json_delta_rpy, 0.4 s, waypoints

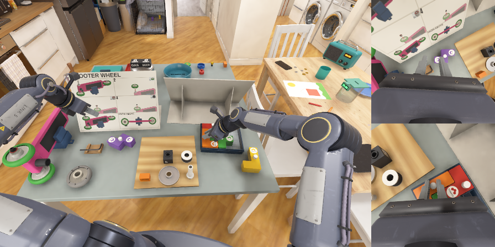R 608 43 60, 16 57 -81, 96 -27 0, 17. L 498 517 215, 46 -15 -87, -32 -95 -1, 31. Base. Head 13 47. Camera 51 20 734, 66 15 -73, 22 -98 0

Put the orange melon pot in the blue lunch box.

{"right": {"position": {"x": -0.3, "y": 0.5, "z": -1.6}, "grip": 0.28}, "left": {"position": {"x": -1.6, "y": -5.6, "z": -8.1}, "rotation": {"roll": -0.4, "pitch": -0.6, "yaw": -1.0}, "grip": 0.34}, "base": {"forward": -0.1, "left": 0.0, "turn_left": 0.0}, "head": {"pan": -0.1, "tilt": 0.0}}
